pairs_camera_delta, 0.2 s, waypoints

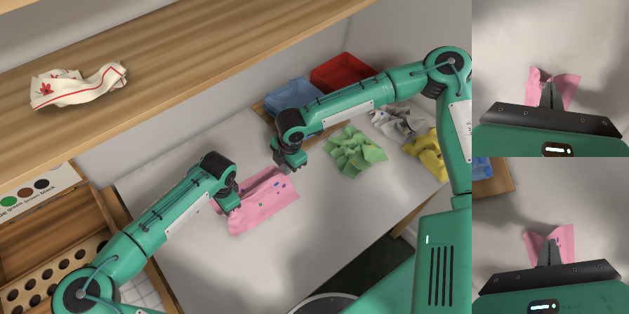R 155 40 1007, 6 58 81, 57 65 -51, 2. L -32 151 945, 6 58 81, -57 -65 50, 2. Base. Camera 938, -7 -58 -81

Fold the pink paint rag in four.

R: position x=+5 y=-12 z=-34 rotation rx=+0.0 ry=+0.1 rz=-0.1 grip=-2 | L: position x=+5 y=-13 z=-35 rotation rx=-0.1 ry=-0.1 rz=+0.1 grip=-1 | base forward=+0 left=+0 turn_left=+0.0
